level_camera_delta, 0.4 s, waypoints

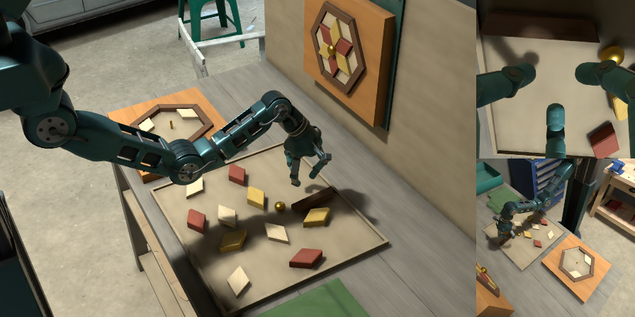R 113 1007 1189, -2 100 2, -100 -2 -8, 41, tips 0 -29 153, 25 14 152, -25 14 152. Base. Camera 1098, -4 62 78, 100 6 0

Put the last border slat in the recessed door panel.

R538523473498508498501t500500500i500500500m500500500 B500500500
